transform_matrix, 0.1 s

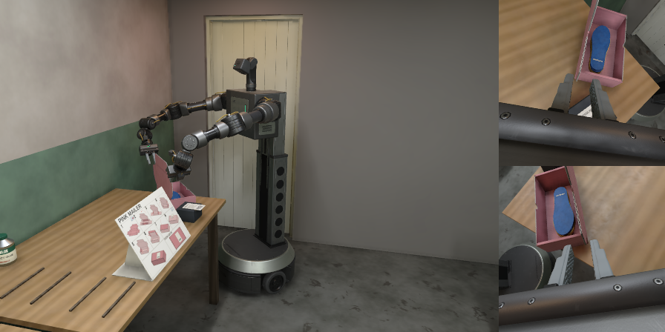R 641 -180 190, 4 74 -68, 100 -6 -1, 26. L 664 266 216, -3 -73 -68, -100 3 1, 26. Base. Camera 1276 1989 816, -50 -82 -28, -85 52 1
right matrix: 0.049 0.998 0.037 0.641 0.675 -0.061 0.736 -0.180 0.736 -0.011 -0.676 0.190; gripper: 0.026
left matrix: -0.011 -1.000 -0.029 0.664 -0.682 0.029 -0.731 0.266 0.731 0.012 -0.682 0.216; gripper: 0.026
base: 0.000 0.000 0.000

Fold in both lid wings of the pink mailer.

right matrix: 0.050 0.998 0.041 0.640 0.676 -0.064 0.734 -0.180 0.735 -0.009 -0.678 0.189
left matrix: -0.017 -0.999 -0.029 0.663 -0.681 0.033 -0.732 0.265 0.732 0.008 -0.681 0.189
